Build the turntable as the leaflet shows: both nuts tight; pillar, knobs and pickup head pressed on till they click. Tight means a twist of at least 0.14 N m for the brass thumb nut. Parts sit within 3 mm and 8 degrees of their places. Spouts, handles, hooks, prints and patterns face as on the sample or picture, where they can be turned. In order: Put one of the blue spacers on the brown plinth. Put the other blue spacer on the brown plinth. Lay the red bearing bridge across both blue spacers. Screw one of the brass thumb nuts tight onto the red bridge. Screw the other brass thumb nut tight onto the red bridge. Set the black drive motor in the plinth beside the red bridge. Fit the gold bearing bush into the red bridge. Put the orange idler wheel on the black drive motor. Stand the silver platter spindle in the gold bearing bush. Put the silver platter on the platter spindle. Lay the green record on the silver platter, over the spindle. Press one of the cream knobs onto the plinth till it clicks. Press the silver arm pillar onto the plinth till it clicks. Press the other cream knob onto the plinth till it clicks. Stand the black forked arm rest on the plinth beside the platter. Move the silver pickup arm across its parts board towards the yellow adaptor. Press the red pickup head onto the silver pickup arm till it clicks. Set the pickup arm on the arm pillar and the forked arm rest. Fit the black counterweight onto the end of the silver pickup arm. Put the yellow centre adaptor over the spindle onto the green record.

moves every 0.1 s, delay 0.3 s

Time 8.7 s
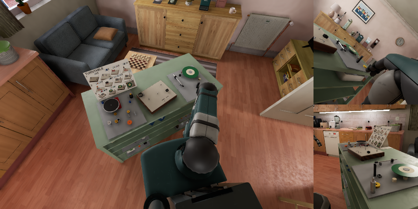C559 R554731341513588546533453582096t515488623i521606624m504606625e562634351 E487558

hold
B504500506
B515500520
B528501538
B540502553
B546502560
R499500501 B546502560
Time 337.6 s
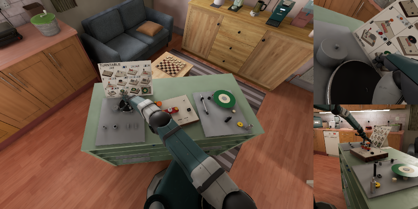C559 R440725391494600502447495585096t515464606i521630607m504631608e504627306 E532558

Rt501500500
R500500500500500500500
R501499498498498497500
R502499496496496494500
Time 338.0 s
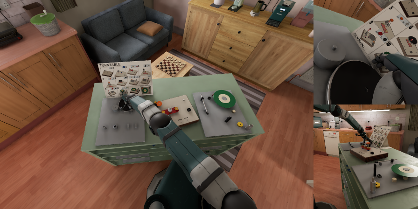C559 R439725392494600502447495585096t515464606i521630607m504631608e504630306 E532558

R502499496495495492500
R502498496495496493500t499500500
R502499497497497496500
R501499499499499498500
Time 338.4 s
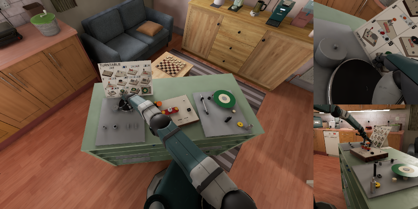C559 R440725391500600498444502583096t516463606i521630607m504631608e504634305 E532558

hold
hold
Rt500504505i500499501m500494505
Rt500505505
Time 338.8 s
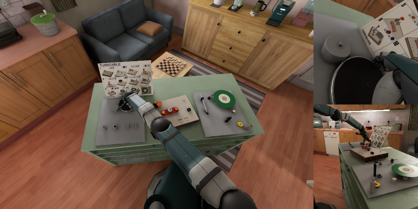C559 R441725390506600494441509581096t515463606i521630607m504631608e505639304 E532558

hold
Rt500504503m500499500
hold
Rt500503502
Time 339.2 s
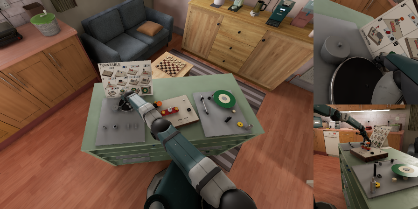C559 R440724390506600494441508581096t515468611i521630608m504628611e505639304 E532558

hold
Rt500502501
hold
Rt500499499i500497502m500498501
Rt500506503i500492505m500495502
Rt501516507i499486507m500491503
Rt501524510i499482508m500489504
hold
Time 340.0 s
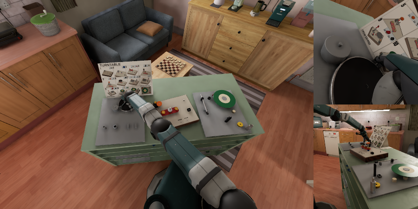C559 R440724390506600494441508581096t515472613i521628609m504628610e505639304 E532558

Rt501518508m500494503
hold
Rm500493503
Rt501519507i500485507m500492503
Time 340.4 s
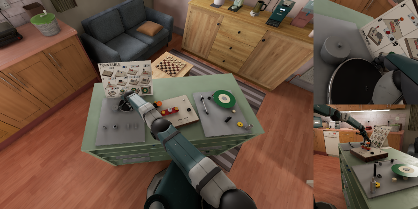C558 R441724390506600494441509581096t515478616i521623611m504624612e505639304 E532558

R500503500
hold
R501504499
hold
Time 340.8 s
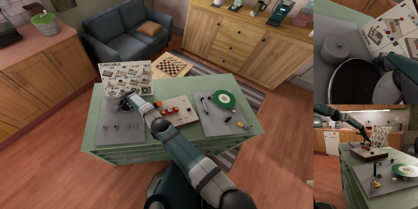C558 R440724390506600494441509581096t515478617i521623612m504623612e505639304 E532558

hold
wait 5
R500504499501500501500
R501503499
R501502499502500501500
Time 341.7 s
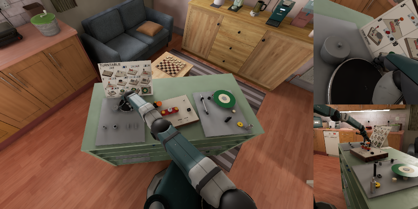C558 R441724390506600494441508581096t515478617i522623612m504623612e505639304 E532558

R500501500502500502500t500521508i499485507m500492504
R500500501503501502500
R500500501504500503500t501524508i499484507
R500500501504500503500
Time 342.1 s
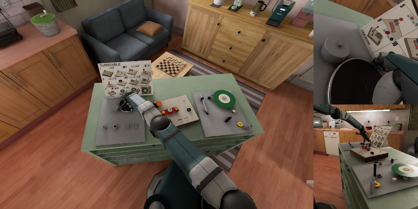C559 R441724390505600495441507581096t515477616i522622612m504623613e504632305 E532558

R499500501504500503500t501526508m500492502
R499500501504500503500
R499500501504500503500
R500502500t502524508i499484506m500492503
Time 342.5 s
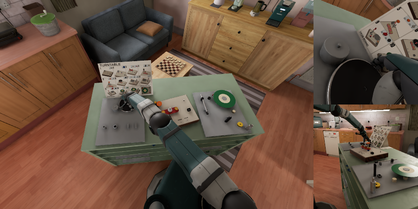C558 R441723390503600498442503581096t515477616i521622613m504622614e503627306 E532558

Rt502523507i499485506m500493503
Rt502522506
Rt502523506i499485506m500493503
Rt502524505i499483506m500491503
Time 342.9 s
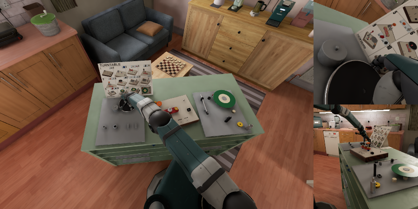C558 R440721391501600501442500581096t514483619i521618615m504618615e503624307 E532558

Rt502524504i499483506m500491503
Rt502525504i499483506m500491503
hold
Rt502525504i499483505m500492503
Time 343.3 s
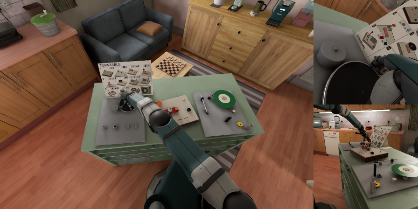C558 R440721391501600501441500581096t514487621i521615617m504615618e503624307 E532558

hold
Rt501526503i499483505m500492503
hold
Rt501527503i499483505m500492502
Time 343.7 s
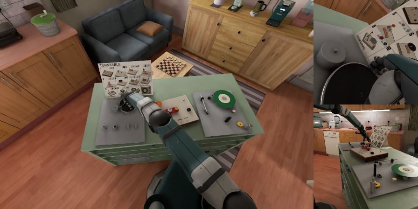C558 R440720391502600500441501581096t514490622i521610620m504611620e503624307 E532558

Rt502527502i499484504
Rt502527503i499484504m500493502
Rt502528502i499485503
Rt502533504i499480505m500489503
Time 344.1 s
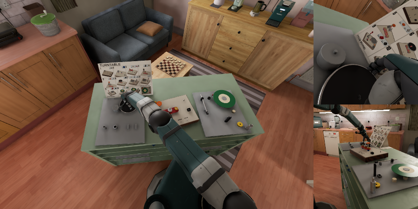C558 R440720391502600499442502581096t514492623i521606622m504607622e503624307 E532558

Rt502535504i499478506m500487503
Rt503535503
R500501501500500500500t503535501i499477503m500487500
Rt503529499i500482502m500492500
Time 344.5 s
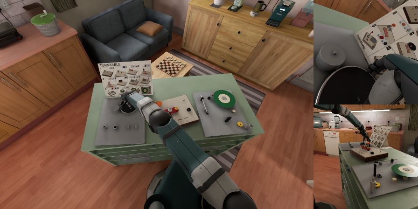C558 R440720391502600499442502581092t513495624i521602624m504602624e503624307 E532558

Ri500488500
Rt501504499i500493500m500499500
Rt500502499i500493500m500499500
Rt500503500m500498500
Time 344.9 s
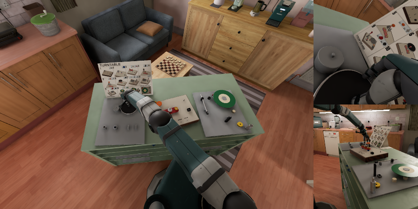C559 R440719391503600498442503581043t516528626i520583629m504589626e503624306 E532558

R500500500500500500500t500503499
R500500500
hold
Rt500499500
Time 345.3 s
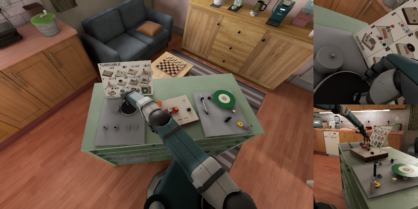C558 R440719391502600499442502581037t516532625i520579629m504588626e503623306 E532558

hold
R500500500
hold
hold
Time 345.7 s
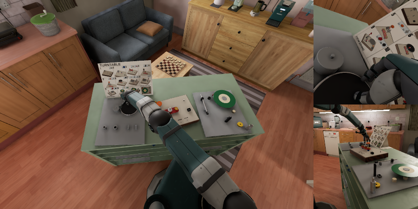C559 R440719391502600499442502581034t517533625i520577629m504587626e503624306 E532558

hold
R501508499501500500500t500498501i500501500m500501500
R502515499t499482502i500513499m500510499
R502515498499500499500t498459497i500530494m500522496
R501515499497500498500t497450494i501534492m500525494
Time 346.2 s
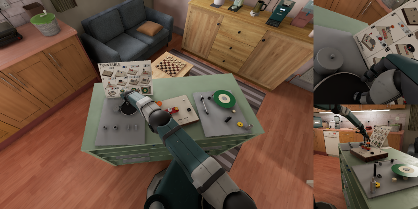C558 R440719391502600500442501581035t516532625i520575629m504587626e503624306 E532558

R501516499496500497500t498449491i501527491m500520494
R502514498497500498500t500460486i501516493
R503509498499500499500t501468484
Rt504480488
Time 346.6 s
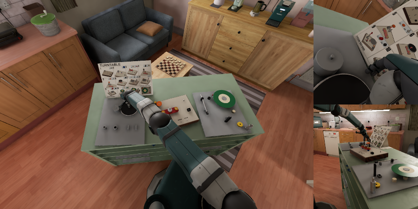C559 R439721391504600497442505581096t514494623i521608622m504612621e504631305 E532558

Rt503500500i500501500
Rt499511506
Rt498511506
Rt499508504
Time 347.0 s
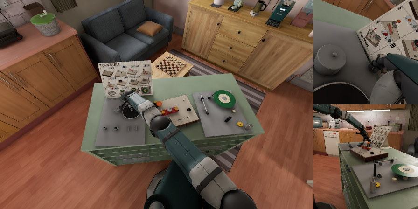C558 R440723391505600496442506581096t518465610i522616618m504616619e504634305 E532558

Rt500499500i500508493m499510493
Rt499489491i500513489m499514489
Rt497487487m500514489
Rt499491490m500506494
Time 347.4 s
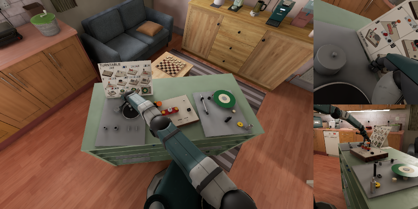C559 R440723391504600496442506581096t516475616i521618617m504618618e504634305 E532558

Rt500498496
Rt501500500
hold
Rt501500501
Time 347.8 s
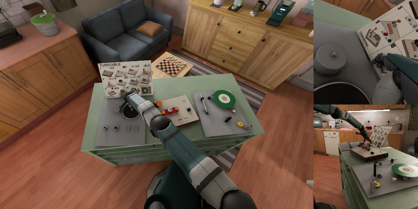C559 R440723391505600496442506581096t515464606i522629607m504630608e504634305 E532558

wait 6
R504500493501499500500
R510500484502498500500
R513498479502497499500
R513499478502497499500
R513500478502497499500
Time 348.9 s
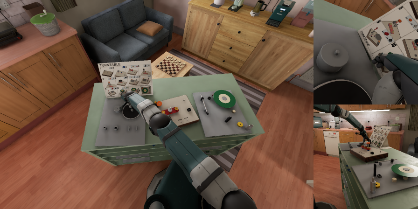C559 R442723388505600498440505580096t515464606i522629607m504630608e503623306 E532558

R513500479501497499500
R511500483501498499500
R508500487
R505500493500499499500
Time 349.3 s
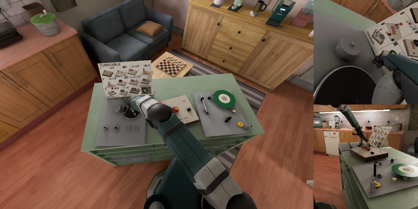C559 R448723379506600501437503577096t515464606i522629607m504630608e503608306 E532558

hold
R500500499500500500500
hold
R500500500
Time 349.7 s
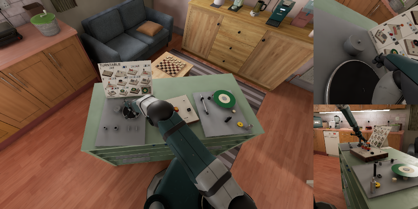C559 R450723375506600502436503576096t515464606i522629607m504630608e503605306 E532558

hold
R501502500
R501504500
R500504500
R500504500
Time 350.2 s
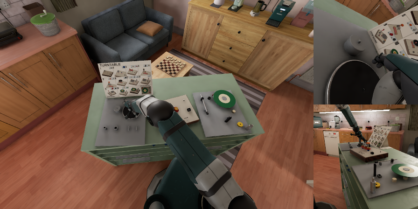C559 R450723375506600502436502577096t515464606i522629607m504630608e503605306 E532558

hold
R500501500
hold
hold
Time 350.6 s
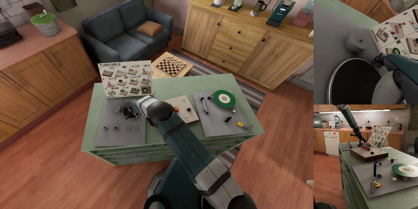C559 R450725375506600502436503577096t515464606i522629607m504630608e503606306 E532558

hold
Rt500505505i500495504m500495505
hold
Ri500496504
Rt500503503i500496504m500495504
Rt500503502i500496503m500495504
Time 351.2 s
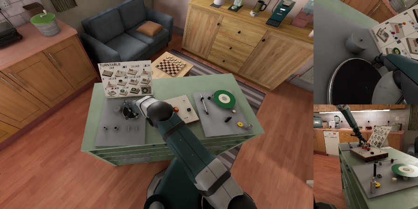C559 R450725375506600502436502577096t515467610i521626610m504627611e503607306 E532558

Rt500503502i500494504m500495504
Rt500498498i500499501m500495504
Rm500494504
Rm500493504
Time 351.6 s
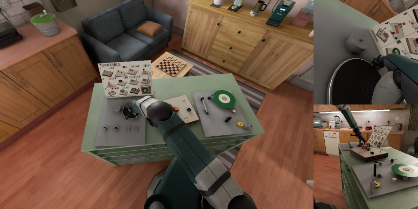C559 R450725375506600502436502577096t515469612i521622613m504623615e503607306 E532558

Rm500493504
Rm500492504
Rm500492504
Rm500491504
hold
Rm500491504
Rm500491504
Rm500491504
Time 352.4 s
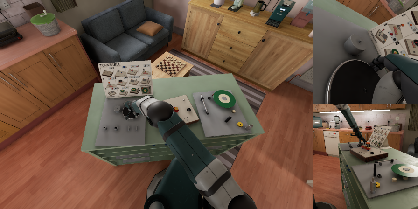C558 R449724376505600504436500576096t515467610i522622614m504619620e502606306 E532558

Rt500505503i499495502m500493501
Rt500515509i499487506m500488502
Rt501525512i499481507m500484502
Rt501526512i499481507m501483504
Rt501526511
hold
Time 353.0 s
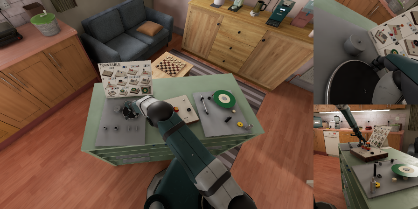C558 R449724376505600503436501576096t515471613i521618616m503617620e502606306 E532558

Rt500526510m501483504
Rt499525509
hold
hold
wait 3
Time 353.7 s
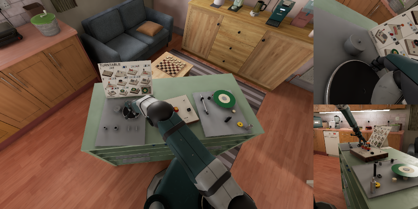C558 R449723376506600503436502576096t516472615i521618616m503617620e502606306 E532558

R502505498501500500500
R502504498501500501500t498523509i499481506m501482504
R502503498502501502500
R502502498503501502500
R502501498503500503500
R502501498504500503500
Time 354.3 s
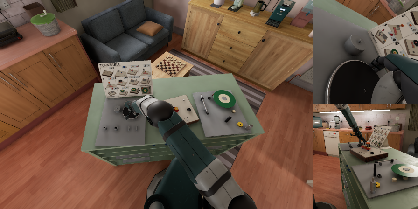C558 R450723375505600504436500577096t516472615i522618616m504617621e503605306 E532558

R502501498504500504500
R502500498505500504500
R502500497505500504500
R502501497504501504500
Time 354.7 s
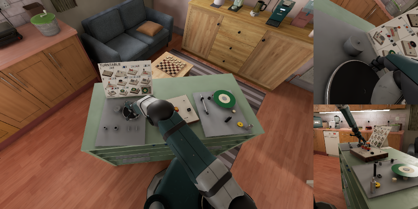C558 R450723375502600507436496577096t515472615i522618616m504617621e503604305 E532558

R502502498503501503500t499522508m501481503
hold
hold
hold
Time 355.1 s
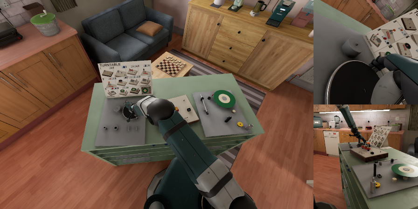C559 R450722374498599512437490577096t515472615i522617616m504617621e503602305 E532558

hold
R502502498503500502500
R505501497505500503500
R508500495506501505500
R509499493507501506500t499520508i498480506
R510498492508501506500
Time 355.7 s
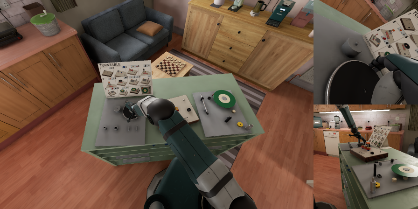C559 R451721374497599513437488577096t516472615i522618616m504617621e503601305 E532558

R511498491508501506500
R511498490509501507500
R512498490509501507500
R513498490509501507500
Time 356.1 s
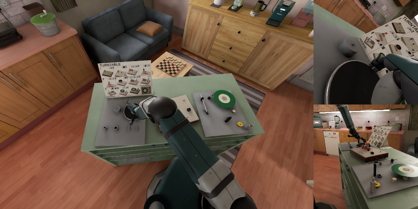C558 R454719372491597522439477576096t516472615i522617616m504617621e504597305 E532558

R513498490509501507500t497519508m501480504
R512498490509501507500
R512498490509502507500
R513499489509502507500
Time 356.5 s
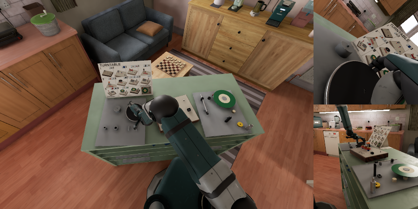C558 R459717369483593534443463574096t517472615i522617616m504617621e505596306 E532558

R513500489508501507500
R511500491508501506500
R509500492507501505500
R508501493506501505500
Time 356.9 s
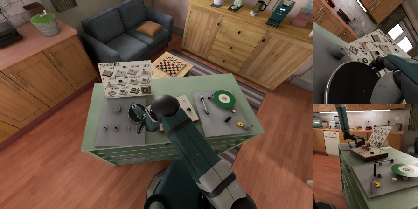C558 R464714365475586545449449570096t515472615i522617617m504616621e506598307 E532558

R506502494505501504500
R504503496t498518507
hold
hold
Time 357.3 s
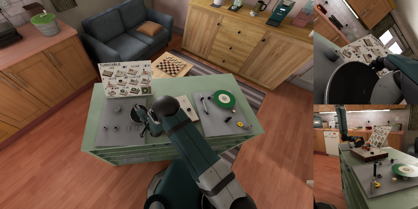C558 R468713363471580552454440566096t515472615i522617617m504616621e507600308 E532558

R501504498
R502503497501500501500
R504503496502500502500
R505503495
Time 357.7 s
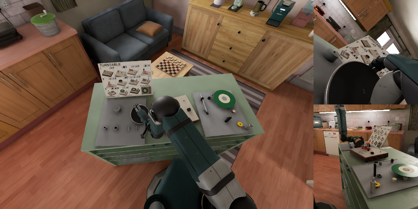C558 R468713363470579553454439565096t516472615i522617617m504616621e507600308 E532558

R499502501499500500500t501526509i499484505m500487502
R497503503
Rt503531509i499482506m501485503
Rt502531508i499482505
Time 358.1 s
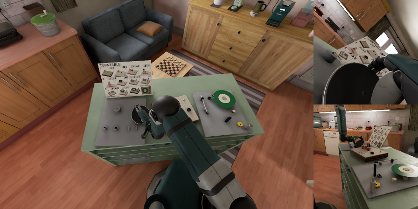C558 R469711362470579553455439565096t513475616i521613618m504612622e507599308 E532558

Rt502530507i499482505m501485503
Rt502530506i499482505m501485503
R499508500t502530505i499481505m500484502
hold
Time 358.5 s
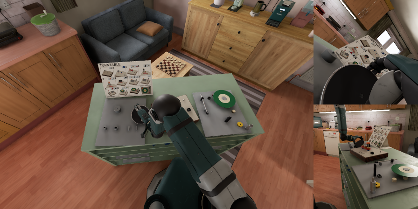C558 R469710363471580552454441566096t514481619i522608621m504608624e507597308 E532558

hold
R500510498504500502500
R502510495505500503500
R503510491505500504500
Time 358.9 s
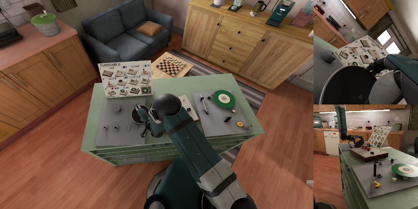C558 R468710363471581551454441567096t513489622i522607622m503608625e507597308 E532558

R504510489505500504500
R503511487505499504500
R502511487
R501512486
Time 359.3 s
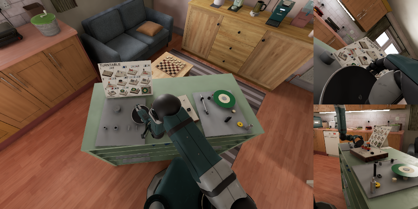C558 R469709361469579554455438565096t513492622i522608622m503608624e507597307 E532558

R500512487502499501500
R501512491t505517502i499480504
R501512495501500501500
hold
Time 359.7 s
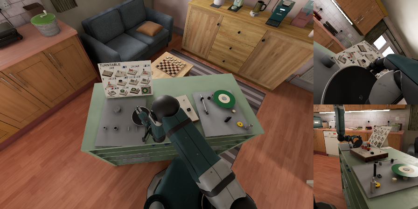C558 R470708356466576556456435562096t510497623i522609622m503610624e505599307 E532558

hold
R501511495500500501500
R501510492500500502500t506512501i499481504m501483502
R501509489500499502500t506509501i499483504
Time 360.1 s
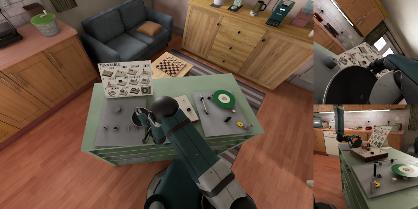C558 R469709355466575556455435561096t509498624i522609622m503610624e505599307 E532558

R501508488t506507501i499484504m501484502
R500507487501499501500t506506501
R500507487501499501500t506505501i499485504m501485502
R500507487501499501500t506505501
